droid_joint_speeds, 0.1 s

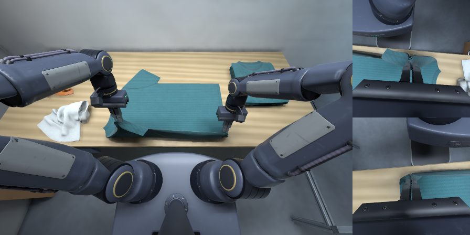R joints 1 18 0 124 -22 61 17, 281 -232 910, -35 0 -94, 0 100 1, 3. L joints -17 5 -12 116 -16 81 14, 282 233 1013, -34 0 -94, 0 100 0, 4. Torso joints 499. Base. Head 0 62. Camera 36 0 1493, 46 0 -89, 0 -100 0

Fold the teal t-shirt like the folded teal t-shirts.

[0.00, 0.00, 0.00, 0.00, 0.00, 0.00, 0.00, 1.00, 0.00, 0.00, 0.00, 0.00, 0.00, 0.00, 0.00, 0.95, 0.000, 0.000, 0.000, 0.00, 0.00, 0.00]
